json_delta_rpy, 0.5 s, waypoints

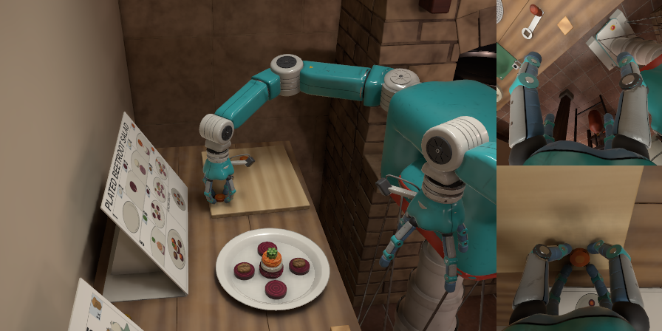R 546 -301 29, -1 0 -100, 78 62 0, 36, tips 0 -24 124, 25 0 124, 0 25 123, -26 0 123. L 299 274 277, 0 0 -100, 0 -100 0, 126, tips 0 73 123, 73 0 123, 0 -73 123, -73 0 123. Base. Camera 729 781 835, -20 -82 -54, -97 24 0

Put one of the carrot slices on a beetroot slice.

{"right": {"position": {"x": -0.8, "y": 0.3, "z": -3.5}, "rotation": {"roll": -0.1, "pitch": 0.1, "yaw": 0.1}, "grip": 0.08, "thumb": {"thumb_x": 0.0, "thumb_y": 7.8, "thumb_z": -0.6}, "index": {"index_x": -10.1, "index_y": 0.0, "index_z": -0.8}, "middle": {"middle_x": 0.0, "middle_y": -6.7, "middle_z": -0.6}, "ring": {"ring_x": 8.2, "ring_y": 0.0, "ring_z": 0.1}}, "left": {"position": {"x": 0.0, "y": -0.1, "z": 0.0}}, "base": {"forward": -0.2, "left": 0.0, "turn_left": 0.0}}
